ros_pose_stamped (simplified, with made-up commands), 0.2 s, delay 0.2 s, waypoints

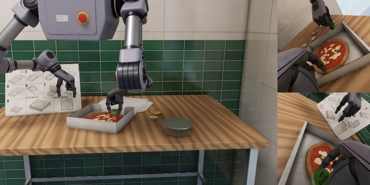R 140 -96 92, 0 1 -100, 38 92 0, 21, tips 14 22 124, 23 71 126, 5 45 63, -12 42 56, -28 40 52. L 224 207 133, 0 0 -100, -14 99 0, 49, tips 14 -3 124, 24 -90 126, 5 -43 74, -11 -40 66, -27 -38 59. Base. Camera -1075 -520 506, 94 24 -24, 24 -97 0
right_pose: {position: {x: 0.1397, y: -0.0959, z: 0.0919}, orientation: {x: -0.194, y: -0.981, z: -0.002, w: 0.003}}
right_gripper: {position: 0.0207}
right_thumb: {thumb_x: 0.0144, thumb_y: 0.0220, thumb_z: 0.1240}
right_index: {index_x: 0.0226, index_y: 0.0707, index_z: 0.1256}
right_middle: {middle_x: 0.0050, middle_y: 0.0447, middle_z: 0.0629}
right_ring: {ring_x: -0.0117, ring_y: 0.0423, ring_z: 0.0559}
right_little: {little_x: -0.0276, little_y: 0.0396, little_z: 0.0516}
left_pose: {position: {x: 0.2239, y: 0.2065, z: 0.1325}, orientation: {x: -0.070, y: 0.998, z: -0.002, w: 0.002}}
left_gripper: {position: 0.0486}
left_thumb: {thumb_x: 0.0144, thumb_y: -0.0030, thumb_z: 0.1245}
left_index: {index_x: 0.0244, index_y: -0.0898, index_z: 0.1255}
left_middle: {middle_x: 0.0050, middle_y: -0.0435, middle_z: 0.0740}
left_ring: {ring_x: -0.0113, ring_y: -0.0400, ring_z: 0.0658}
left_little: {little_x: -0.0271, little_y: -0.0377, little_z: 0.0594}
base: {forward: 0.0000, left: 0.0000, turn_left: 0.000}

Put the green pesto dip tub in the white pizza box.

right_pose: {position: {x: 0.1396, y: -0.0917, z: 0.0915}, orientation: {x: -0.198, y: -0.980, z: 0.000, w: 0.004}}
right_gripper: {position: 0.0059}
right_thumb: {thumb_x: 0.0156, thumb_y: 0.0323, thumb_z: 0.1222}
right_index: {index_x: 0.0216, index_y: 0.0599, index_z: 0.1233}
right_middle: {middle_x: 0.0050, middle_y: 0.0448, middle_z: 0.0628}
right_ring: {ring_x: -0.0115, ring_y: 0.0414, ring_z: 0.0563}
right_little: {little_x: -0.0272, little_y: 0.0389, little_z: 0.0522}
left_pose: {position: {x: 0.2237, y: 0.2106, z: 0.1336}, orientation: {x: -0.070, y: 0.998, z: 0.000, w: 0.002}}
left_gripper: {position: 0.0474}
left_thumb: {thumb_x: 0.0147, thumb_y: -0.0039, thumb_z: 0.1239}
left_index: {index_x: 0.0242, index_y: -0.0899, index_z: 0.1253}
left_middle: {middle_x: 0.0050, middle_y: -0.0434, middle_z: 0.0737}
left_ring: {ring_x: -0.0113, ring_y: -0.0393, ring_z: 0.0662}
left_little: {little_x: -0.0269, little_y: -0.0382, little_z: 0.0592}
base: {forward: -0.0079, left: 0.0910, turn_left: 0.005}
